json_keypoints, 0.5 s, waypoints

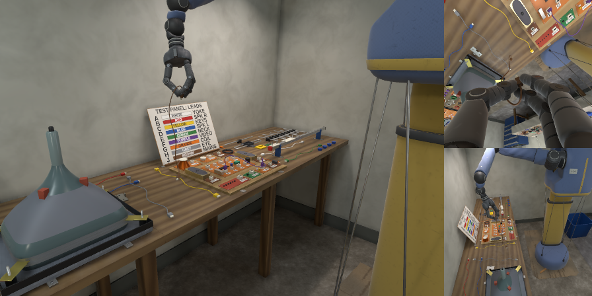R 401 -769 1127, 15 37 -92, -78 61 11, 0, tips 0 -11 176, 15 12 178, -15 2 175. Base. Camera 960 194 1232, -60 -75 -29, -78 62 0
{"arm": {"points": [382.9, -813.2, 1236.9, 408.9, -775.4, 1125.6, 393.2, -763.2, 1127.8], "thumb": [0.0, -11.2, 175.6], "index": [15.2, 12.5, 178.4], "middle": [-15.2, 2.4, 175.2]}, "base": [0.0, 0.0, 0.000]}

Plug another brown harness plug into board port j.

{"arm": {"points": [391.8, -846.8, 1269.4, 419.7, -804.9, 1160.0, 402.3, -795.2, 1161.1], "thumb": [0.0, -0.2, 170.7], "index": [15.2, -0.4, 173.4], "middle": [-15.2, -0.5, 174.2]}, "base": [-0.1, 0.0, -0.001]}
